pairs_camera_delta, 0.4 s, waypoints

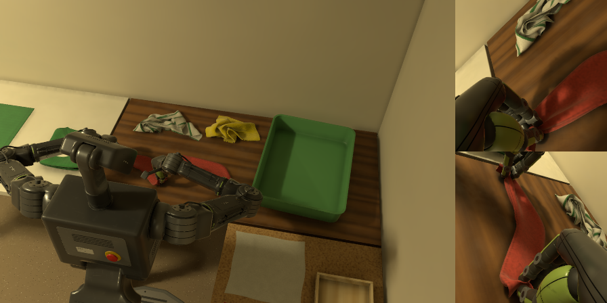R -267 104 1880, -6 64 76, -49 -68 54, 0, tips 15 32 123, 21 46 124, 4 45 125, -12 47 122, -27 49 110. L -471 21 1955, -2 69 72, -25 70 -67, 0, tips 14 -39 125, 22 -51 126, 4 -50 125, -12 -47 122, -27 -48 110. Base. Camera 2248, 2 -69 -72

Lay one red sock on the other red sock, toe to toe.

R: position x=+31 y=-34 z=-36 rotation rx=+0.1 ry=+0.0 rz=+0.0 thumb thumb_x=+1 thumb_y=+9 thumb_z=-2 index index_x=-1 index_y=-4 index_z=-1 middle middle_x=+0 middle_y=-1 middle_z=-1 ring ring_x=+0 ring_y=+0 ring_z=+0 little little_x=+0 little_y=+1 little_z=+0 | L: position x=+31 y=-34 z=-36 rotation rx=+0.0 ry=-0.1 rz=+0.1 thumb thumb_x=+1 thumb_y=-16 thumb_z=-5 index index_x=-1 index_y=+10 index_z=-4 middle middle_x=+0 middle_y=+2 middle_z=-1 ring ring_x=+0 ring_y=+0 ring_z=+0 little little_x=+0 little_y=+0 little_z=+0 | base forward=+0 left=+0 turn_left=+0.0
